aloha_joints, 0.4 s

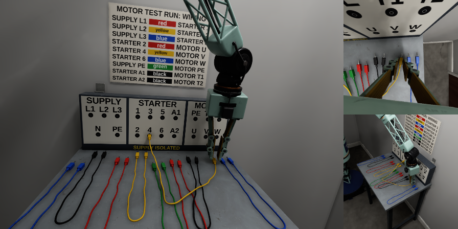R joints 42 61 74 10 40 -62, 789 -622 45, 14 3 -99, 22 -98 0, 19. Torso joints 201. Base. Camera 155 -617 337, 93 27 -24, 29 -95 7
[0.725, 1.067, 1.297, 0.175, 0.703, -1.074, 0.11, 0.201, 0.000, 0.000, 0.000]

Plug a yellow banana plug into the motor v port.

[0.725, 1.086, 1.294, 0.177, 0.687, -1.073, 0.11, 0.201, 0.000, 0.000, 0.000]
